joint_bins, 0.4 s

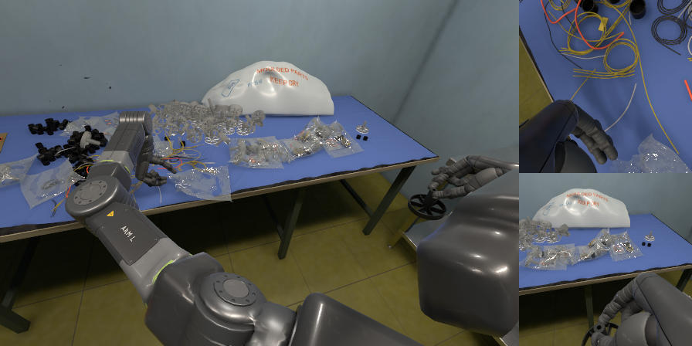R joints 106 44 -63 112 -89 71 -111, 471 -41 320, -14 55 -82, 97 26 0, 2, tips 15 35 124, 16 60 125, 6 45 63, -15 127 112, -22 41 51. L joints 64 79 -44 49 81 -100 108, 397 690 54, 41 -47 -78, 65 -45 61, 30, tips 13 -3 125, 21 -47 122, 4 -50 122, -10 -37 59, -21 -38 54. Torso joints 173. Camera -17 167 633, 70 28 -65, 44 -89 9

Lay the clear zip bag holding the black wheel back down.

128 128 128 128 128 128 128 0 128 128 128 128 128 128 128 128 128 128 128 128 128 128 128 124 124 127 125 129 134 129 79 128 128 128 128 128 128 128 128 128 128 128 128 128 128 128 128
